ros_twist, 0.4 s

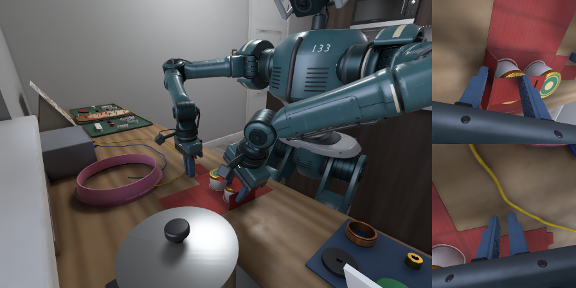R 404 -192 792, 0 -2 -100, -15 -99 2, 13. L 405 17 828, -6 -42 -90, -13 -89 43, 44. Base. Camera 744 344 1147, -60 -70 -38, -75 66 -3

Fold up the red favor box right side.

right_twist: {linear: {x: 0.001, y: 0.006, z: 0.028}, angular: {x: 0.01, y: 0.00, z: 0.00}}
right_gripper: {position: 0.014}
left_twist: {linear: {x: 0.000, y: 0.000, z: 0.000}, angular: {x: 0.00, y: 0.00, z: 0.00}}
left_gripper: {position: 0.044}
cmd_vel: {linear: {x: 0.000, y: 0.000}, angular: {z: 0.000}}
